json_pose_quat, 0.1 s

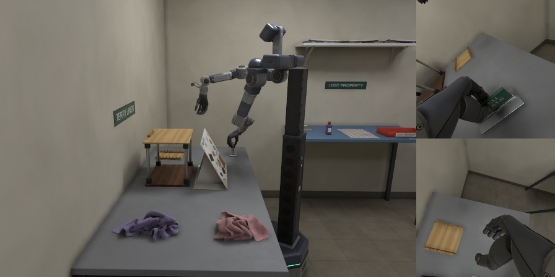R 628 31 1131, 6 62 -78, 17 -78 -60, 47, tips 15 16 124, 21 78 125, 4 78 125, -12 78 121, -27 80 109. L 376 -83 864, 0 0 -100, -90 -43 0, 1, tips 15 -37 124, 21 -53 126, 4 -53 124, -12 -51 122, -27 -50 110. Base. Camera -664 2010 1508, 50 -83 -24, -86 -52 0
{"right": {"position": [0.628, 0.031, 1.131], "rotation": [0.324, -0.942, -0.073, -0.055], "gripper": 0.047, "thumb": [0.015, 0.016, 0.124], "index": [0.021, 0.078, 0.125], "middle": [0.004, 0.078, 0.125], "ring": [-0.012, 0.078, 0.121], "little": [-0.027, 0.080, 0.109]}, "left": {"position": [0.376, -0.083, 0.864], "rotation": [0.000, 0.847, -0.532, 0.001], "gripper": 0.001, "thumb": [0.015, -0.037, 0.124], "index": [0.021, -0.053, 0.126], "middle": [0.004, -0.053, 0.124], "ring": [-0.012, -0.051, 0.122], "little": [-0.027, -0.050, 0.110]}, "base": [0.000, 0.000, 0.000]}

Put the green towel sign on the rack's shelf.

{"right": {"position": [0.627, 0.031, 1.131], "rotation": [0.323, -0.942, -0.073, -0.055], "gripper": 0.048, "thumb": [0.015, 0.015, 0.124], "index": [0.021, 0.077, 0.125]}, "left": {"position": [0.377, -0.081, 0.885], "rotation": [0.000, 0.848, -0.531, 0.001], "gripper": 0.000, "thumb": [0.017, -0.054, 0.118], "index": [0.020, -0.044, 0.122], "middle": [0.004, -0.050, 0.123], "ring": [-0.012, -0.047, 0.120], "little": [-0.027, -0.051, 0.109]}}
